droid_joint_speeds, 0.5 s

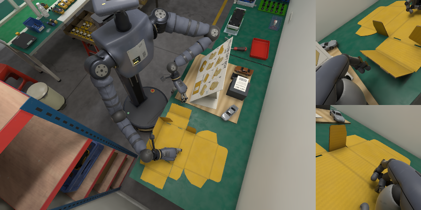R joints 22 15 3 75 62 -73 -45, 584 -206 809, 1 38 -92, 76 59 26, 30, tips 16 16 107, 16 78 107, 6 43 75, -10 40 66, -22 39 59. L joints 74 40 -121 136 6 -76 122, 371 75 859, 7 -25 -97, -100 2 -8, 86, tips 15 4 124, 24 -95 126, 6 -98 125, -10 -40 66, -22 -40 60. Torso joints 721. Base. Camera 648 -331 1815, -32 26 -91, 72 70 -6

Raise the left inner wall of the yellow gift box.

[0.00, 0.00, 0.00, 0.00, 0.00, 0.00, 0.00, 0.66, 0.000, -0.002, -0.001, 0.000, 0.000, 0.000, 0.000, 0.000, 0.000, 0.000, 0.000, 0.000, 0.000, 0.000, 0.000, -0.23, 0.14, 0.06, -0.19, -0.43, 0.49, 0.41, 0.55, -0.001, -0.038, 0.001, 0.000, 0.035, 0.000, 0.000, 0.037, 0.000, 0.000, 0.000, 0.000, 0.000, 0.000, 0.000, -0.001, 0.000, 0.000, 0.000]
